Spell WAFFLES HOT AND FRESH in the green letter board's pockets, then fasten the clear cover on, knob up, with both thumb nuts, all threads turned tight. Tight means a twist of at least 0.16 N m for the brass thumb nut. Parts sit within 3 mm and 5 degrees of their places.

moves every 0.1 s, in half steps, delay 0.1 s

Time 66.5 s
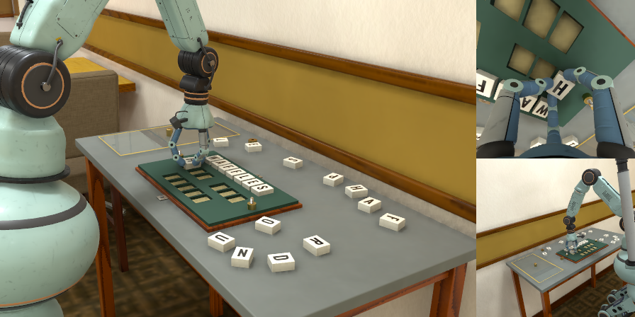C520 R474618568496600494446503584029t500487641i527507645m475507645e448482536

R493506503493500481500t500495500i503502500m496502500
R495500504t500485504i504507501m494507501
R497494501t500485505i505508502m493509502
R500486500t500488504i505509502m496509502
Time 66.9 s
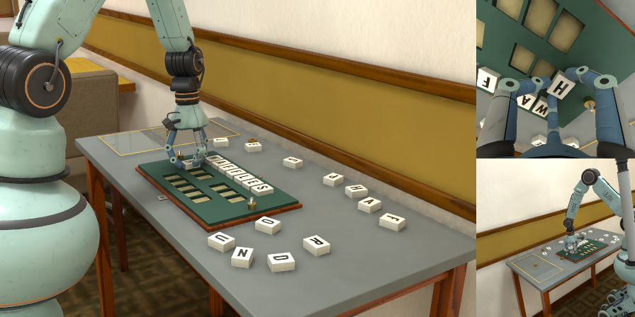C520 R473619568506599491447511584043t500476643i530512645m470512645e445482538

R500478500t500493502i501505501m501504501
R498484499i497501500
hold
R500500500
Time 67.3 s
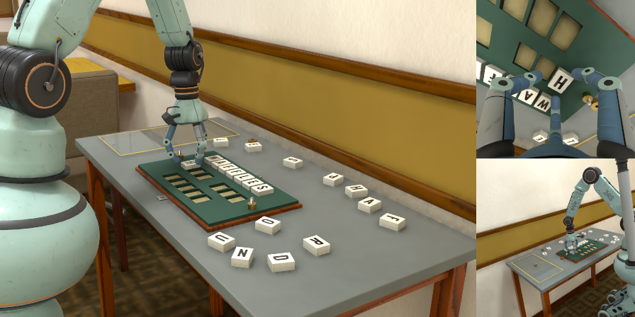C520 R473615568506599491447511584054t500467646i532518647m469518647e444480536

hold
R501498503t500495501i503502500m497502500
R502484508498502499500i503502500
R506470520497504498500t500496500
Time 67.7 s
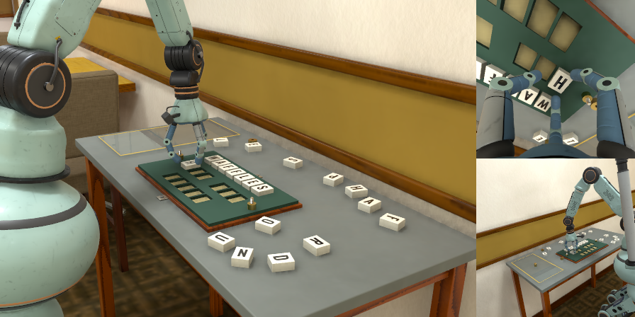C520 R473615568506599491447511584057t500464647i532518647m469518647e443480536

R517468548495510497500
R525474577493514496500
R530484599492518495500
R533490605492520495500
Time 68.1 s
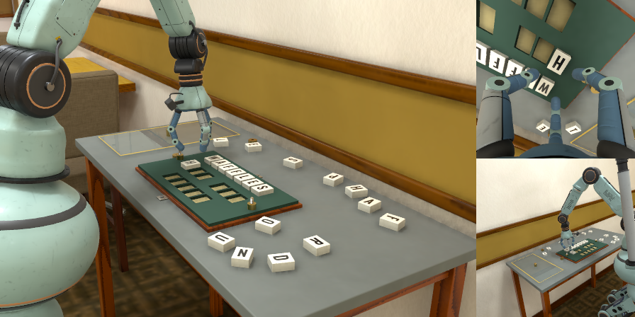C520 R477608581508599486455516588061t500462646i533519647m467519647e443484542

R535496611490520496500
R536502612489520495500
R536510612489522495500
R535516607492520495500
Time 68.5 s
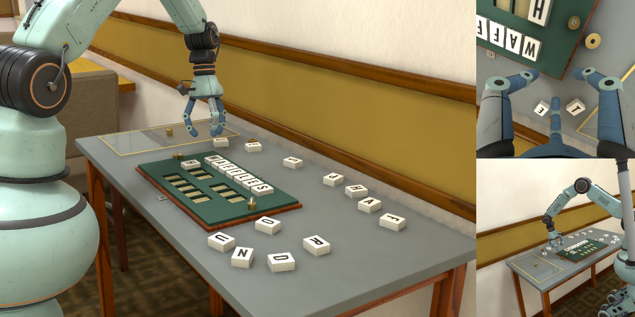C520 R484607601508597477467524591061t500462646i533519647m467519647e446497553

R530526589493516496500
R523532566495514497500
R513530536
R505524515501502498500
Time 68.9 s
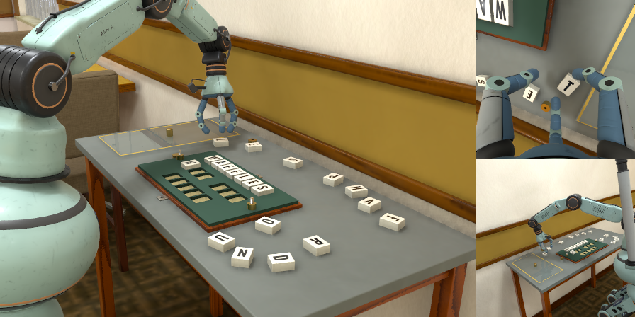C520 R490613621506595469481531593061t500462646i533519647m467519647e450525568

R501512503
R500504500
hold
hold
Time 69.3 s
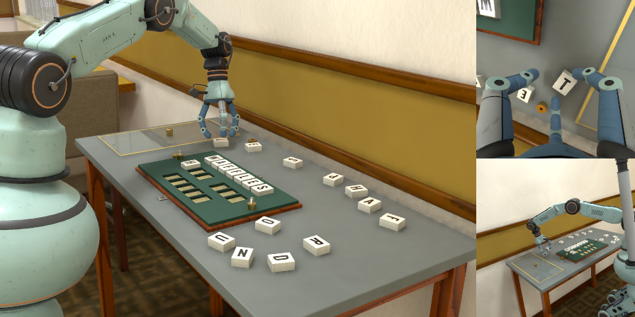C520 R490616622506595470482531593061t500462646i533519647m467519647e450526568

hold
R502510501
R502520501502502501500
R502522501
R502518501t500506500i495497500m505497500
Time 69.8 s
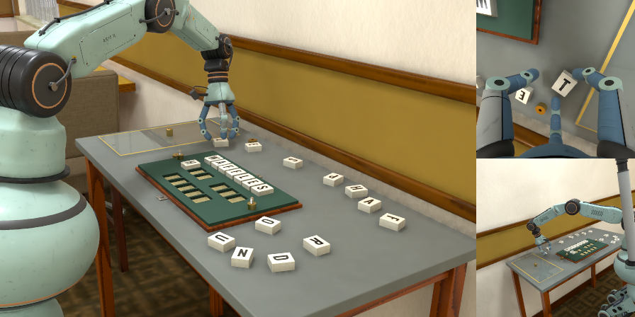C520 R490618622506595470482530594061t500462646i533519647m467519647e450528568

R500510500t500512500i489494500m510494500
Rt500512500i489494500m510494500
R500500500t500512500i489494500m511494500
Rt500502499i495498498m505498498
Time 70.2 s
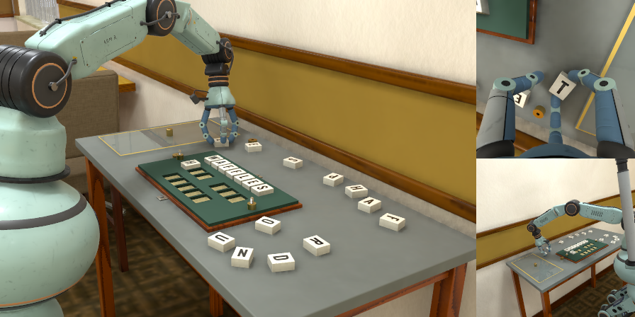C520 R490620622506595471482530594042t500474647i527514648m473514647e451529568

Rt500510495i481491491m519491491
Rt500520489i467484480m533484480
Rt500526484i459480470m541480470
Rt500518488
